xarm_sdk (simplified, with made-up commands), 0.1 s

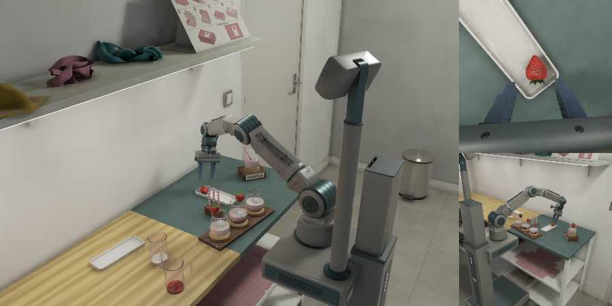R 685 -161 84, -3 25 -97, 57 80 19, 49. Base. Camera -399 1248 1015, 51 -76 -42, -84 -55 -2
arm.set_servo_cartesian([684.5, -161.1, 84.5, 168.8, -9.7, 146.4])
arm.set_gripper_position(380)
base.move(0.0, 0.0, 0.0)

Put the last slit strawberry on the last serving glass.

arm.set_servo_cartesian([683.9, -153.1, 58.3, 168.8, -9.8, 145.9])
arm.set_gripper_position(383)
